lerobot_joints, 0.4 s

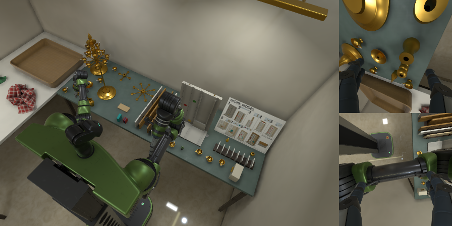R joints -4 80 126 -3 115 2, 275 -199 1359, 0 0 -100, 100 0 0, 126, tips 0 -75 146, 12 74 147, -12 74 147. L joints 41 37 78 -31 -116 -48, 531 686 905, 34 34 -88, -94 6 -33, 126, tips 0 75 145, 12 -74 147, -12 -74 147. Torso joints 544. Base. Camera -126 -420 2276, 51 23 -83, 50 -86 6
{"right_j1.pos": -4.5, "right_j2.pos": 79.9, "right_j3.pos": 125.6, "right_j4.pos": -3.1, "right_j5.pos": 114.6, "right_j6.pos": 2.2, "right_grip.pos": 100, "right_thumb_x.pos": 0.0, "right_thumb_y.pos": -74.8, "right_thumb_z.pos": 145.6, "right_index_x.pos": 11.5, "right_index_y.pos": 73.6, "right_index_z.pos": 146.7, "right_middle_x.pos": -11.5, "right_middle_y.pos": 73.6, "right_middle_z.pos": 146.7, "left_j1.pos": 41.0, "left_j2.pos": 37.5, "left_j3.pos": 78.3, "left_j4.pos": -30.6, "left_j5.pos": -116.1, "left_j6.pos": -47.5, "left_grip.pos": 100, "left_thumb_x.pos": 0.0, "left_thumb_y.pos": 75.2, "left_thumb_z.pos": 145.4, "left_index_x.pos": 11.5, "left_index_y.pos": -74.1, "left_index_z.pos": 146.5, "left_middle_x.pos": -11.5, "left_middle_y.pos": -74.1, "left_middle_z.pos": 146.5, "t1.pos": 544.2, "forward.pos": 0.0, "left.pos": 0.0, "turn_left.pos": 0.0}

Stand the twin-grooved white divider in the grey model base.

{"right_j1.pos": -4.5, "right_j2.pos": 80.3, "right_j3.pos": 125.2, "right_j4.pos": -3.1, "right_j5.pos": 114.6, "right_j6.pos": 2.2, "right_grip.pos": 100, "right_thumb_x.pos": 0.0, "right_thumb_y.pos": -74.8, "right_thumb_z.pos": 145.6, "right_index_x.pos": 11.5, "right_index_y.pos": 73.6, "right_index_z.pos": 146.8, "right_middle_x.pos": -11.5, "right_middle_y.pos": 73.6, "right_middle_z.pos": 146.8, "left_j1.pos": 41.0, "left_j2.pos": 37.6, "left_j3.pos": 78.5, "left_j4.pos": -30.7, "left_j5.pos": -116.6, "left_j6.pos": -47.8, "left_grip.pos": 100, "left_thumb_x.pos": 0.0, "left_thumb_y.pos": 75.2, "left_thumb_z.pos": 145.4, "left_index_x.pos": 11.5, "left_index_y.pos": -74.1, "left_index_z.pos": 146.5, "left_middle_x.pos": -11.5, "left_middle_y.pos": -74.1, "left_middle_z.pos": 146.5, "t1.pos": 585.1, "forward.pos": 0.0, "left.pos": 0.0, "turn_left.pos": 0.0}
